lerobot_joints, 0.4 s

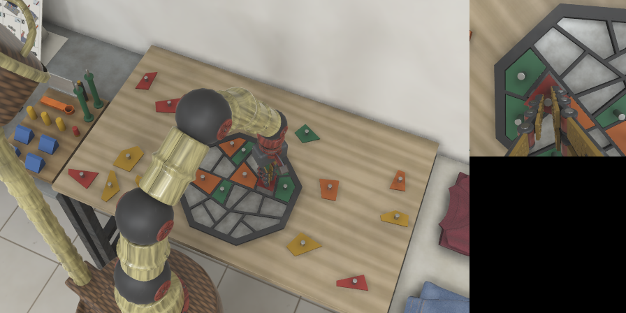R joints 1 14 36 97 0 33 -64, 548 -5 64, 1 0 -100, -90 44 -1, 11. Torso joints 264. Base. Camera -194 -434 1550, 42 32 -85, 59 -81 -1
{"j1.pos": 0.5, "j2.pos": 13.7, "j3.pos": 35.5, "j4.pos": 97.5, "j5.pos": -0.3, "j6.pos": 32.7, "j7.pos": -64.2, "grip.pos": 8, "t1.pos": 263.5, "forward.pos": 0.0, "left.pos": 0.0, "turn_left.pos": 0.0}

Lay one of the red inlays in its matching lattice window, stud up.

{"j1.pos": 0.5, "j2.pos": 16.1, "j3.pos": 36.9, "j4.pos": 96.6, "j5.pos": -0.4, "j6.pos": 30.0, "j7.pos": -64.6, "grip.pos": 0, "t1.pos": 263.5, "forward.pos": 0.0, "left.pos": 0.0, "turn_left.pos": 0.0}
